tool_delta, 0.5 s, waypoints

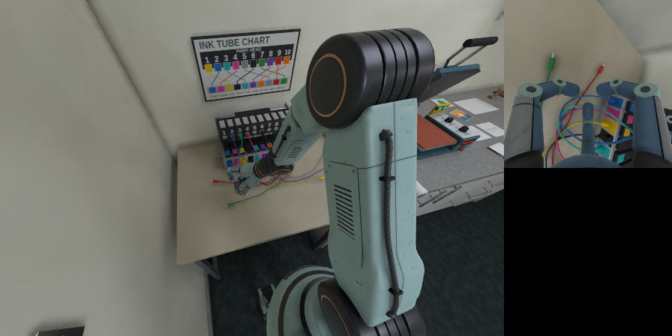R -72 603 404, -65 74 18, -12 -33 94, 29, tips 0 -22 132, 19 11 133, -20 11 133. Base. Head -14 52. Camera 1556, 0 78 62, 100 0 0

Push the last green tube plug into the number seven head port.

R484452528539513453499t500500500i500500500m500500500
